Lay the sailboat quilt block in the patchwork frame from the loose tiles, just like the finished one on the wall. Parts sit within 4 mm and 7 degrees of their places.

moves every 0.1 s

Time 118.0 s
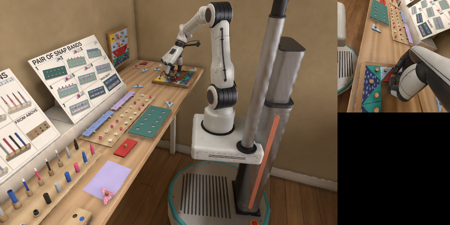C532 R511651582508600505423509436000t524551654i526581657m509562599r486558588l469557579e554546519

hold
hold
Rt501501500i500498499m500500499r500500499
hold
hold
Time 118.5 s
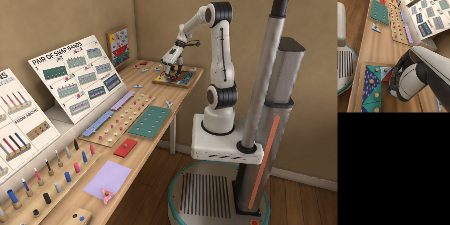C532 R511651582508600505423510436000t525550654i526580656m509562598r486558588l469557579e554546519

R501499499
hold
hold
hold
R499501499500497499500
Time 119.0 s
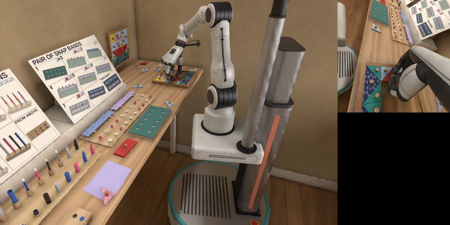C532 R511651581508600505423510436000t525550654i526580656m509562598r486558587l469557579e554546519

R498502500500494499500
R498504500
R499505500
R497504498
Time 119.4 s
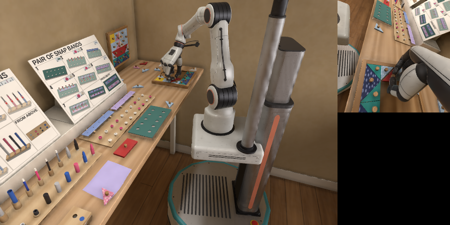C532 R510653582509599505427510432000t525550654i526580656m509562598r486558587l469557579e553547521

R495502496500500501500
R497502496499500504500
R501502499497500506500
R504502500497500507500
